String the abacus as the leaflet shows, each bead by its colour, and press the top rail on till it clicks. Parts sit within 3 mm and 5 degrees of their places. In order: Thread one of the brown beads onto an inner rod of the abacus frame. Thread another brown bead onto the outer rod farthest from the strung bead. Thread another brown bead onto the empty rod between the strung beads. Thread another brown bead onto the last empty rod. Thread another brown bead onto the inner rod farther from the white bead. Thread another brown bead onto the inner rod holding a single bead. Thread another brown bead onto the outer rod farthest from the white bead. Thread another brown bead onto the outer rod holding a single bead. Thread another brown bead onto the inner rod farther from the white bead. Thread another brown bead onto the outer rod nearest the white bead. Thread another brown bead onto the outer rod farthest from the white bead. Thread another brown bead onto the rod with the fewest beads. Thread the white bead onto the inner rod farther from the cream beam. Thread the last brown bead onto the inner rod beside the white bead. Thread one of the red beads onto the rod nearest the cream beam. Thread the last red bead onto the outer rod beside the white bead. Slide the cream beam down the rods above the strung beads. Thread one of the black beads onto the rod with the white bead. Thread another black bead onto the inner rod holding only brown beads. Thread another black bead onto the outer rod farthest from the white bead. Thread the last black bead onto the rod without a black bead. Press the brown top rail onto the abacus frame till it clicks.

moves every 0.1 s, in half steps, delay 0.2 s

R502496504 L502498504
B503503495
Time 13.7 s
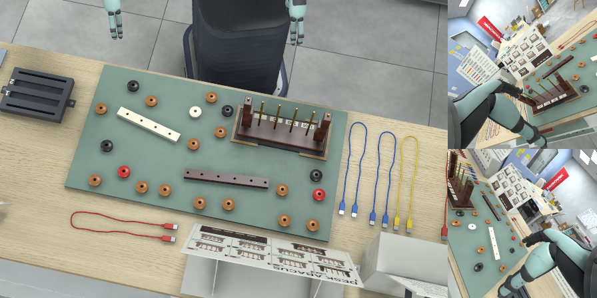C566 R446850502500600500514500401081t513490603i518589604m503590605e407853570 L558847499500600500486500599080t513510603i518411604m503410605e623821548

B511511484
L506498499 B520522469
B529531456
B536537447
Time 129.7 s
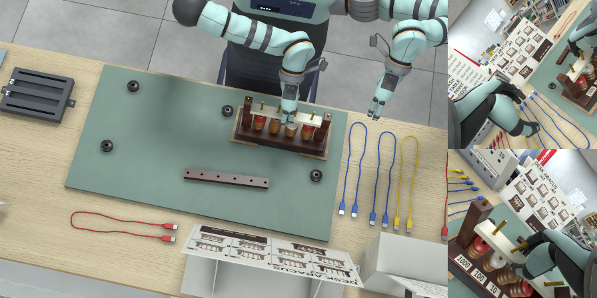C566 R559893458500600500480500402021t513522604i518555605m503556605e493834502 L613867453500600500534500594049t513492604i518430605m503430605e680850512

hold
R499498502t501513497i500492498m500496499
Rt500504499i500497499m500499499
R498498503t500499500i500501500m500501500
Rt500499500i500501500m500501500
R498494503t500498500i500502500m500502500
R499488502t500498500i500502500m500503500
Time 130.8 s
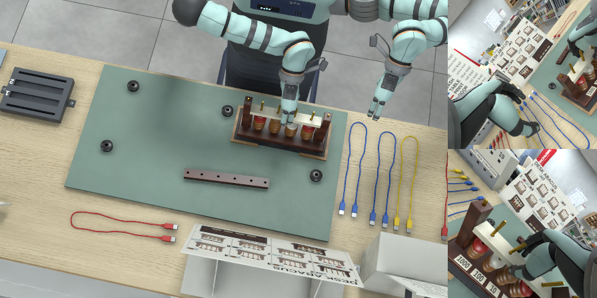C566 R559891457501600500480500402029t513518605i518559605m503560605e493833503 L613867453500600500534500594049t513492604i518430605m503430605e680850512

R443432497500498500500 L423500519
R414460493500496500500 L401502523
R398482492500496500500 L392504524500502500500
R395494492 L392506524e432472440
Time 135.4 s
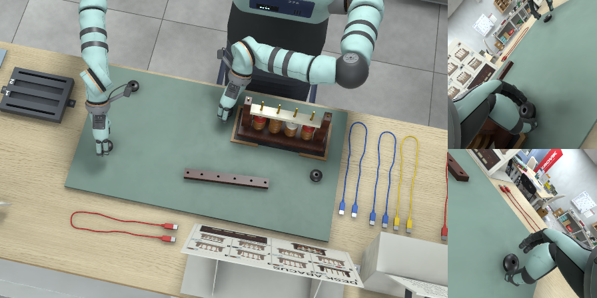C566 R435915445500600500496500400049t513508605i518570605m503570605e431864542 L519921474501600500538500592035t513485604i518437605m503437605e597857473

L502494501t500501500i500504500m500505500
L502490501t500499500i500501500m500501500
L503474502t501492499i499503499m500501499
L503456502t501484497i499506498m500502499
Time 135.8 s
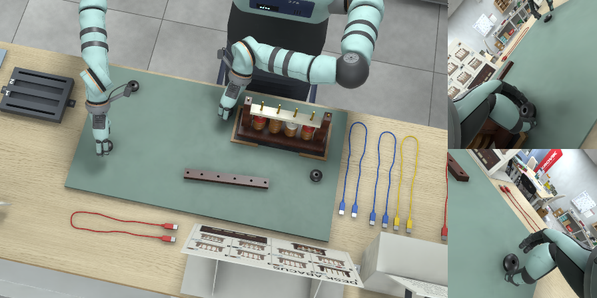C566 R435915445500600500496500400049t513508605i518570605m503570605e431864542 L519920474501600500538500592030t513484604i518441605m503442605e597857473

L500430503t501483497i499508498m500504499
L502408501500498500500i500510498m500506499e515458510
L503398502i500511498m500507498
L503396502500498500500
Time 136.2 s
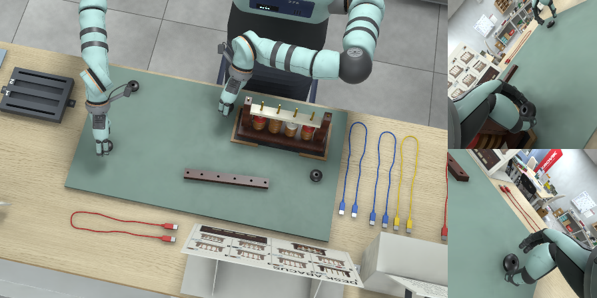C566 R435915445500600500496500400049t513508605i518570605m503570605e431864542 L519911474501600500538500592027t513481604i517441605m503441605e598851475

L508396499t501485496
L520400497500498500500
L540410489
L557422482
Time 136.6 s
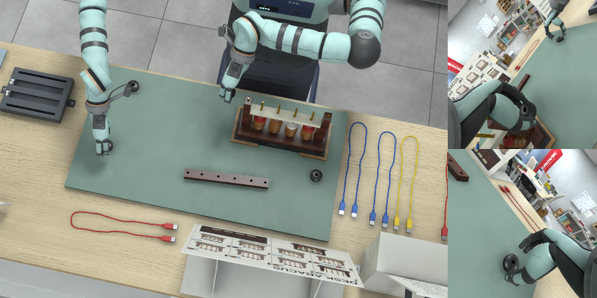C566 R435915445500600500496500400049t513508605i518570605m503570605e431864542 L520889474500600500537500593027t513481604i518442605m503442605e602839479

L576446473500498500500
L586468468
L593490465500498500500e586522492
L595504466e591532493
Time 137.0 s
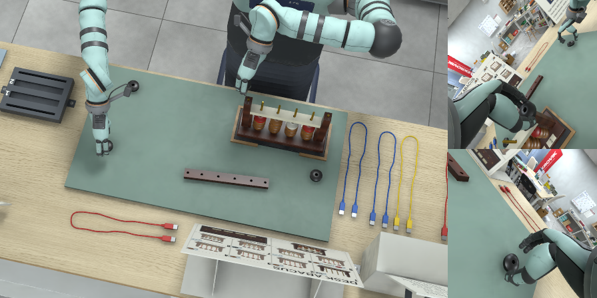C566 R435915445500600500496500400049t513508605i518570605m503570605e431864542 L531873470500600500536500593026t513481604i518442605m503442605e615833482

L595512466501498498500e584534498
L592514467500496497500
L576514473
L557510482
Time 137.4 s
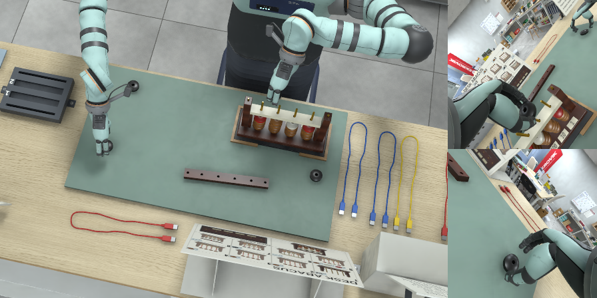C566 R435915445500600500496500400049t513508605i518570605m503570605e431864542 L551873462499600500535500594026t513481604i518442605m503442605e635838481

L531504490
hold
hold
hold
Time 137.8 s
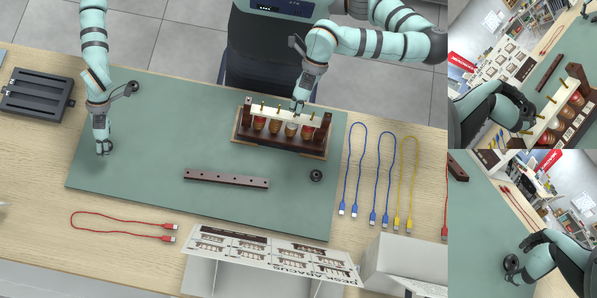C566 R435915445500600500496500400049t513508605i518570605m503570605e431864542 L564876457500600500534500594026t513481604i518442605m503442605e646842483

R502512501t500503500i500497500m500497500 L503504500
R502524501t500505500i500495500m500495500 L504512498
R502522501t500505500 L504518498
R503514502t500505500i500495500m500495500 L503524502
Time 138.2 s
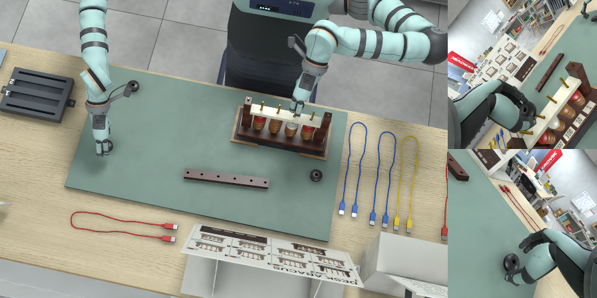C566 R435916445500600500496500400049t513509605i518570605m503570605e431864542 L564876457500600500534500594026t513481604i518442605m503442605e646842483

R502506504t500504500i500495500m500495500 L502536504
Rt500504500i500495500m500495500 L503546502
Rt500504500i500494500m500495500 L502540501
Rt500504500i500494500m500495500 L502526501t500485496m501505498
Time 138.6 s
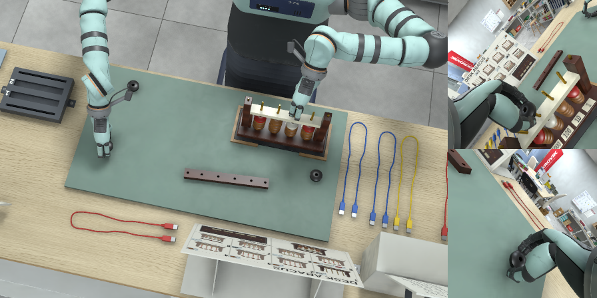C566 R435921445500600500496500400036t513514605i518563605m503563605e431866542 L564882457500600500534500594026t513481604i518442605m503442605e647845482

Rt500505500i500494500m500495500 L503512502
Rt500502500i500498500m501500500
Rt500508498i499496498m500499499
Rt501515496i499492497m500497498
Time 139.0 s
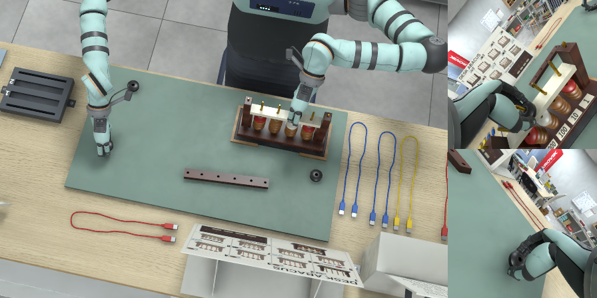C566 R435921445500600500496500400029t513517605i518558606m503558605e431866542 L564889457500600500534500594027t512481604i518442605m503442605e647848480

R504492501t501518495i499489497m500495498 L502498501t501488498i499508498m501504499
R506472502 Lt500496500i500503500m500501500
R515450503i500488497m500494499 L502500501t500501500i500499500m500499500
R544440507 Lt500501500i500498500
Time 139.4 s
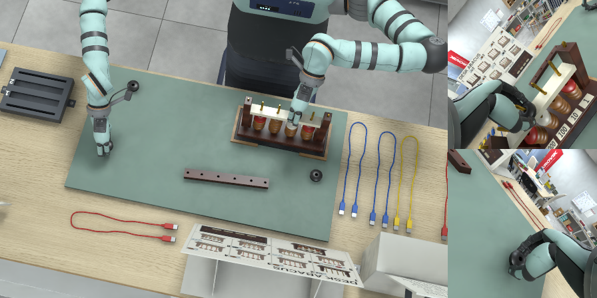C566 R435920445500600500496500400027t513519604i518558605m503558605e431866542 L564889457500600500534500594027t512482604i518442605m503442605e647848480

R576436510e508474496 Lt500501500i500498500m500498500
R594442512e509472494 L503494502t500502500i500497500m500497500
R600452514 L503488502t501505500i500493500m500493500
R601456513 L503470502t501509500i500490500m500490500
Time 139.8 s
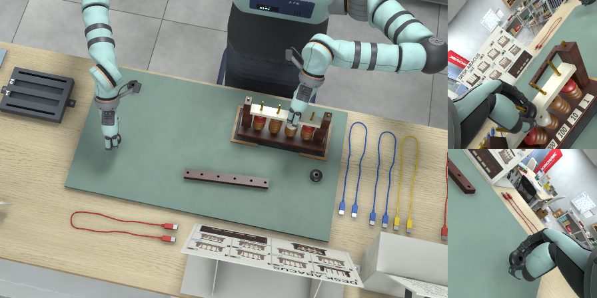C566 R444909446500600500496500400026t512519604i518558605m503558605e431861543 L564890456501600500534500594031t511484604i518440606m503441605e647848480

R601456513 L503452500499502502500t501506500
R603454514500502500500 L509436487500514500500
R603456514 L521432471500524500500
R603456514 L533456450499532502500
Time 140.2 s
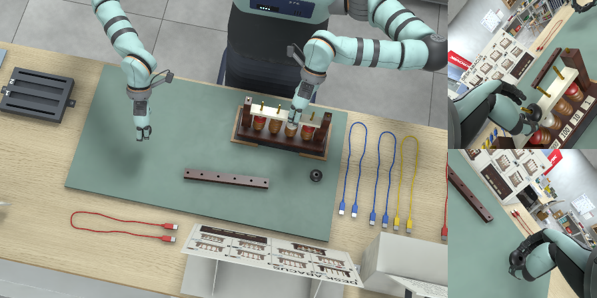C566 R466899449500600500495500400026t512519604i518558605m503558605e434857539 L564884456500600500534500594047t512491605i518431606m503431605e647846482

R603456514e535470454 L541490436500536500500
R601456513e541466453 L542526434500536500500
R601456513e546464452 L535550444499536502500
R600456514 L528564456499538502500
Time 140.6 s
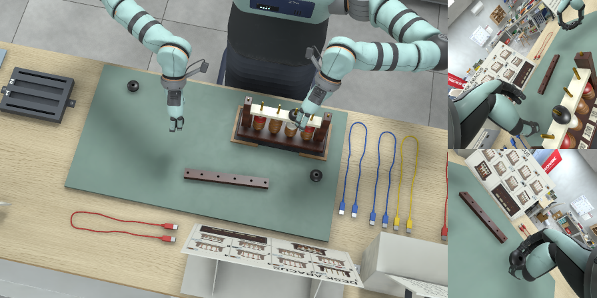C566 R488890451499600500494500400026t512519604i518558605m503558605e440851531 L570875446500600500555500584049t512491604i518430606m503430605e653850483

R599456516 L524574466498538499500
R602460515 L521578471498536499500
R603464514t502515497m501495498 L517580473500536500500
R604472515 L517580473499536502500
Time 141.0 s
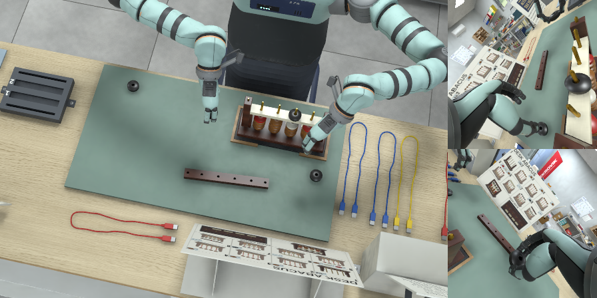C566 R510881454499600500494500400026t512519604i518558605m503558605e451842521 L577889435500600500576500565049t512491604i518430606m503430605e658863482

R606480516500502500500 L517578473497536500500
R606490516 L513566478498532499500
R602496515 L512552484500526500500
R586498514 L506528492500514500500
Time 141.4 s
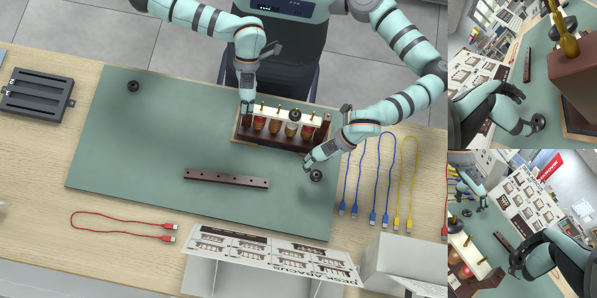C566 R534875456499600500493500400026t513519605i519558605m503558605e468833512 L580908428499600500591500541049t512491604i518430606m503430605e659876481

R564500511
R533500509 L498496503498500499500
hold
R496498502500500497500
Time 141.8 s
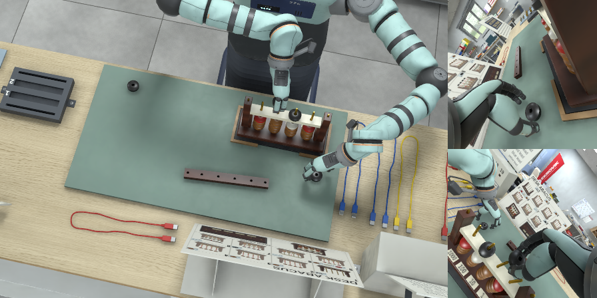C566 R553876459499600500493500400026t513519605i519558605m503557605e484829508 L582915425499600501595500530049t512491604i518430606m503430605e658881480

hold
hold
hold
R498496503 L498496503
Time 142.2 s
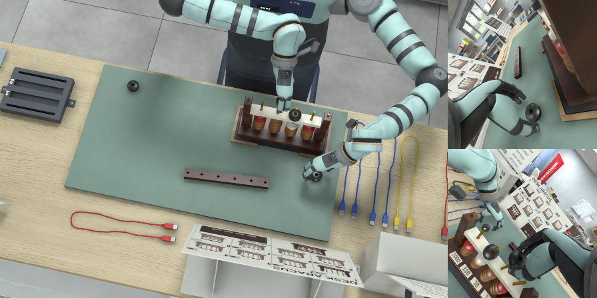C566 R554876459500600500493500400026t513519605i519558605m503557605e485829507 L582915425500600500595500530049t512491604i518430606m503430605e658881480

R495496504 L497494505
hold
hold
hold
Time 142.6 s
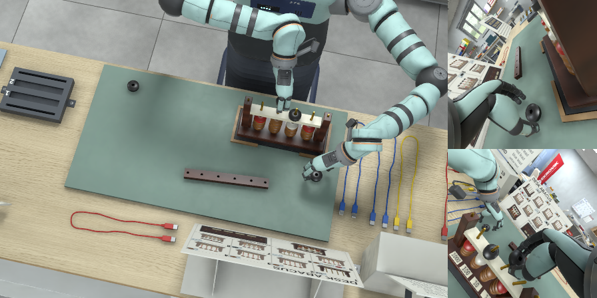C566 R554876459500600500493500400026t513519605i519558605m503557605e484829507 L582915425500600500595500530049t512491604i518430606m503430605e658881480

R495506504 L499498502
R490514503t502516496
R493518503
R498524503
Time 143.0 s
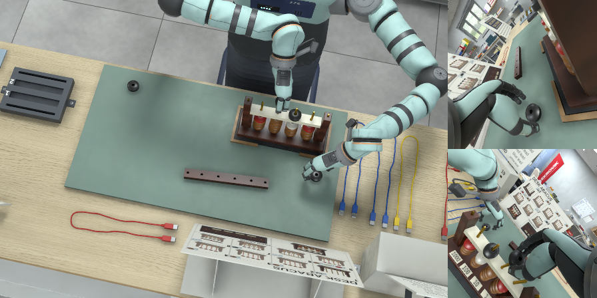C566 R553877459500600500493500400026t513519605i519558605m503557605e484830507 L582915425500600500595500530049t512491604i518430606m503430605e658881480

R498536503
R498544503
R499538502
R498526503
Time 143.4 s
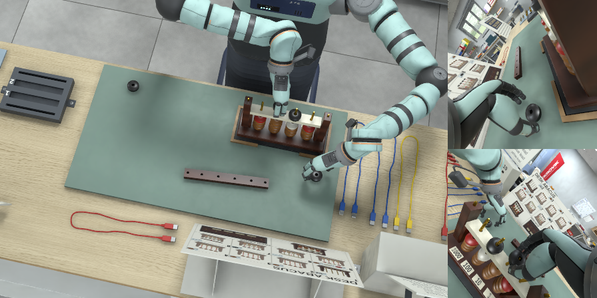C566 R553884459500600500493500400026t513519605i519558605m503557605e483832506 L582915425500600500595500530049t512491604i518430606m503430605e658881480

R498512503
hold
hold
R498498503t502512497i499491498m500497499
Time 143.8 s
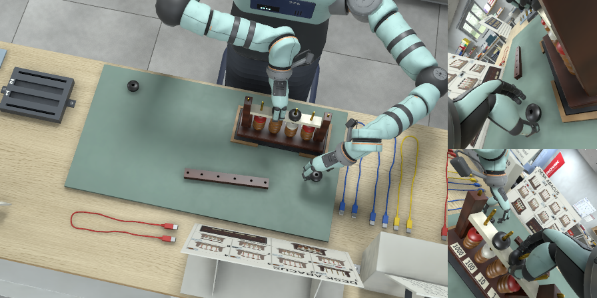C566 R553890459500600500493500400026t513519605i519558605m503557605e483835504 L582915425500600500595500530049t512491604i518430606m503430605e658881480

R499500502t500504499i500497499m500499499
Rt500499500i500501500m500501500
Rt500499500i500501500m500501500 L498496503
R498494503t500499500i500502500m500502500
R498488503t500498500i500502500m500503500
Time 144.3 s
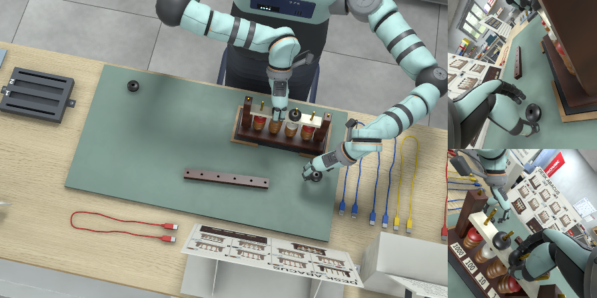C566 R553890459500600500493500400029t513517604i519559605m503558605e483835504 L582915425500600500595500530049t512491604i518430606m503430605e658881480

R499470504t500495500i500506500m500506500
R495452504t500491500i500510500m500510500
R476436510500498500500t500493500i499508500
R453430518500496500500
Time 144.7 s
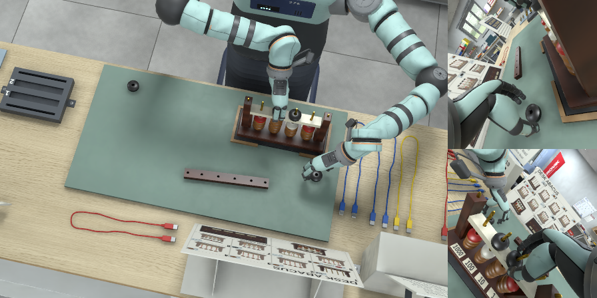C566 R553887459500600500493500400034t513515605i519562605m503562605e483834505 L582915425500600500595500530049t512491604i518430606m503430605e658881480

R427450527500496500500
R407478535500496500500
R400500535500494500500t499500500
R400514535
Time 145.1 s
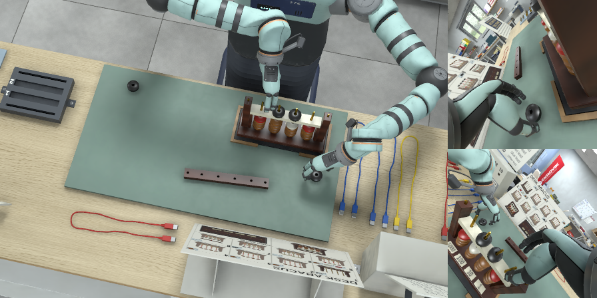C566 R544875462500600500495500400049t513508605i518570605m503570605e473830512 L582915426500600500595500530049t512491604i518430606m503430605e658881480

R403524534500496503500
R404532535500494503500
R407540535502494501500
R408544533
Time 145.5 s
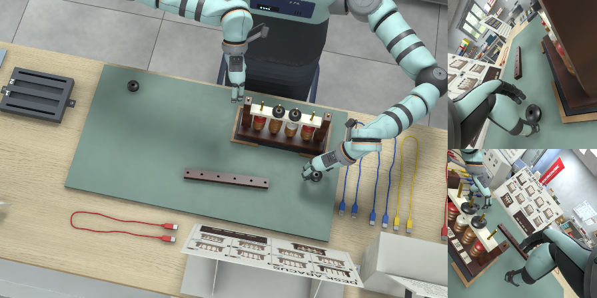C566 R522878469501600499499499400049t512508605i518570605m503570605e453835524 L582915425500600500595500530049t512491604i518430606m503430605e658881480

R409546531502496501500
R411546533502494501500
R411544533502496501500
R412544531502496501500
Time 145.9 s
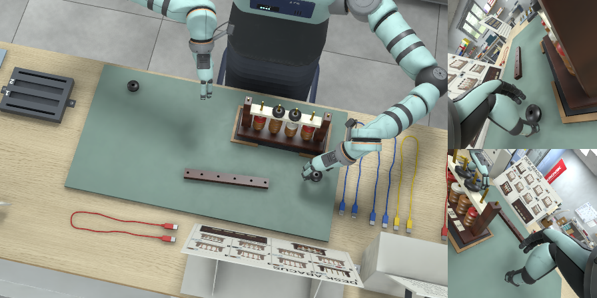C566 R502888476501600499503499400049t512508605i518570605m503570605e437846541 L582915426500600500595500530049t512491604i518430606m503430605e658881480

R412544531502496501500
R412544531502496501500
R412544531500494500500
R412544531499494502500
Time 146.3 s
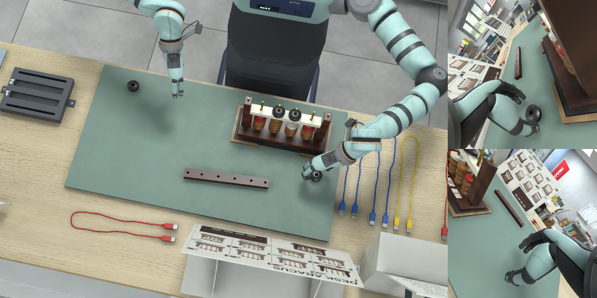C566 R482898483500600500507500400049t512508605i518570605m503570605e430853563 L582915426500600500595500530049t512491604i518430606m503430605e658881480

R412544531500496503500e508512565
R416544532502496501500
R430534526500496500500
R447524519
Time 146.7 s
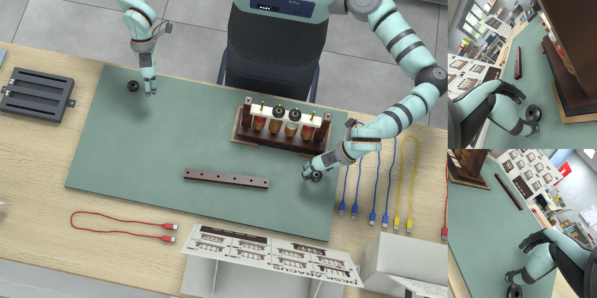C566 R462909490500600500511500401049t512508605i518570605m503570605e432856582 L582915426500600500595500530049t512491604i518430606m503430605e658881480

R472512512500498503500
hold
hold
hold
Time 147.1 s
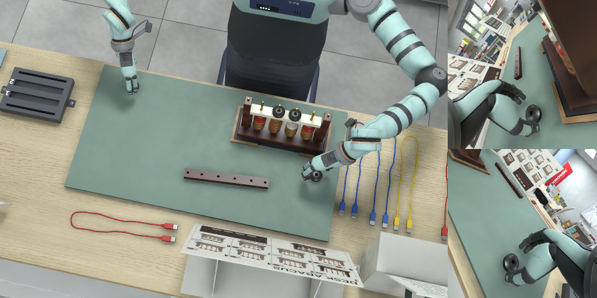C566 R450915494500600500513500401049t512508605i518570605m503570605e433857588 L581915426500600500595500530049t512491604i518430606m503430605e657881480

R502496501
hold
R503496500
hold
hold
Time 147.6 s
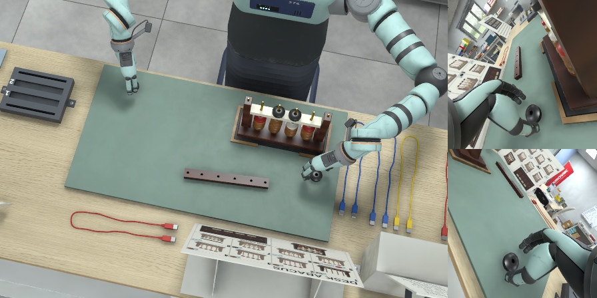C566 R450915494500600500513500401049t512508605i518570605m503570605e433857588 L581915426500600500595500530049t512491604i518430606m503430605e657881480

hold
R503512502t500505500i500495500m500495500
R503524502
R502522501i500495500
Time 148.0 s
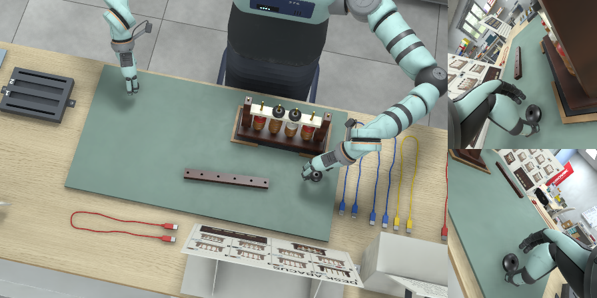C566 R450915494500600500513500401049t512508605i518570605m503570605e433857588 L582915426500600500595500530049t512491604i518430606m503430605e657881480

R502516501t500504500i500495500m500495500
Rt500504500i500495500m500495500
Rt500504500i500494500
Rt500504500i500494500m500496500
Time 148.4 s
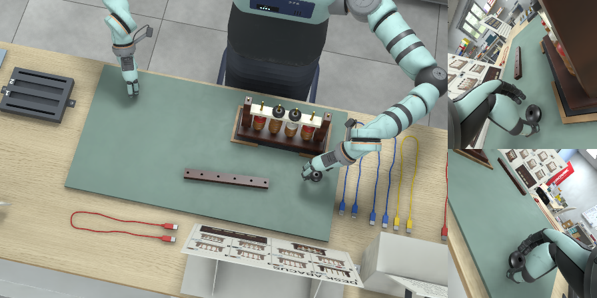C566 R451921494500600500513500401037t513514605i518563605m503563605e433857586 L581915426500600500595500530049t512491604i518430606m503430605e657881480

Rt500504500i500494500m500496500
R502494501t500505500i500494500m500496500
R502488501t500500499i500499500
R503474502t501507499i500496499m500499500
